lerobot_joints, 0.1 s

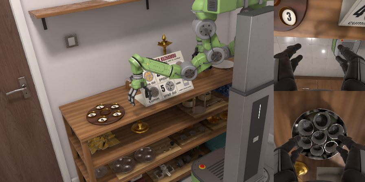R joints 2 12 25 77 116 152 -70, 540 -210 101, 0 0 -100, -100 -7 0, 100, tips 18 -58 147, 18 58 146, -18 58 147, -18 -58 146. L joints 59 -22 68 66 59 -148 92, 278 527 120, 0 0 -100, 1 -100 0, 99, tips 18 58 147, 18 -58 147, -18 -58 146, -18 58 146. Torso joints 750. Base. Camera -953 1199 883, 79 -42 -45, -51 -86 -9
{"right_j1.pos": 2.0, "right_j2.pos": 12.5, "right_j3.pos": 24.5, "right_j4.pos": 77.4, "right_j5.pos": 116.3, "right_j6.pos": 152.4, "right_j7.pos": -69.7, "right_grip.pos": 79, "right_thumb_x.pos": 18.4, "right_thumb_y.pos": -58.4, "right_thumb_z.pos": 146.6, "right_index_x.pos": 18.4, "right_index_y.pos": 57.8, "right_index_z.pos": 146.3, "right_middle_x.pos": -18.4, "right_middle_y.pos": 57.7, "right_middle_z.pos": 146.7, "right_ring_x.pos": -18.4, "right_ring_y.pos": -57.7, "right_ring_z.pos": 146.5, "left_j1.pos": 58.8, "left_j2.pos": -21.6, "left_j3.pos": 67.8, "left_j4.pos": 66.5, "left_j5.pos": 59.5, "left_j6.pos": -147.5, "left_j7.pos": 91.6, "left_grip.pos": 79, "left_thumb_x.pos": 18.2, "left_thumb_y.pos": 57.7, "left_thumb_z.pos": 147.0, "left_index_x.pos": 18.4, "left_index_y.pos": -57.8, "left_index_z.pos": 146.7, "left_middle_x.pos": -18.4, "left_middle_y.pos": -57.9, "left_middle_z.pos": 146.5, "left_ring_x.pos": -18.4, "left_ring_y.pos": 57.9, "left_ring_z.pos": 146.5, "t1.pos": 750.1, "forward.pos": 0.0, "left.pos": 0.0, "turn_left.pos": 0.0}

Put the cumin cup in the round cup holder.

{"right_j1.pos": 2.3, "right_j2.pos": 12.3, "right_j3.pos": 24.6, "right_j4.pos": 77.5, "right_j5.pos": 116.5, "right_j6.pos": 152.4, "right_j7.pos": -70.0, "right_grip.pos": 80, "right_thumb_x.pos": 18.4, "right_thumb_y.pos": -57.5, "right_thumb_z.pos": 147.2, "right_index_x.pos": 18.4, "right_index_y.pos": 58.1, "right_index_z.pos": 146.2, "right_middle_x.pos": -18.4, "right_middle_y.pos": 58.0, "right_middle_z.pos": 146.7, "right_ring_x.pos": -18.4, "right_ring_y.pos": -57.9, "right_ring_z.pos": 146.4, "left_j1.pos": 58.7, "left_j2.pos": -22.2, "left_j3.pos": 68.2, "left_j4.pos": 66.9, "left_j5.pos": 59.6, "left_j6.pos": -147.7, "left_j7.pos": 91.8, "left_grip.pos": 79, "left_thumb_x.pos": 18.1, "left_thumb_y.pos": 57.6, "left_thumb_z.pos": 147.0, "left_index_x.pos": 18.4, "left_index_y.pos": -58.1, "left_index_z.pos": 146.7, "left_middle_x.pos": -18.4, "left_middle_y.pos": -57.8, "left_middle_z.pos": 146.9, "left_ring_x.pos": -18.4, "left_ring_y.pos": 57.9, "left_ring_z.pos": 146.9, "t1.pos": 750.1, "forward.pos": 0.7, "left.pos": 17.9, "turn_left.pos": 0.0}
